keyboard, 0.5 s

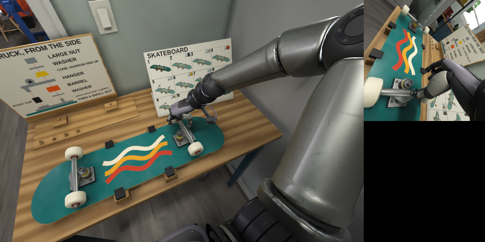R -8 470 352, 0 100 0, -100 0 10, 33, tips 12 8 105, 12 68 105, 6 37 62, -8 34 55. Base. Head -25 52. Camera 637, 0 79 62, 100 0 0

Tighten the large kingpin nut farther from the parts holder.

> f13 x16 thumb 1 11 -1 index 1 -16 -2 middle 0 0 -1 ring 0 0 -1
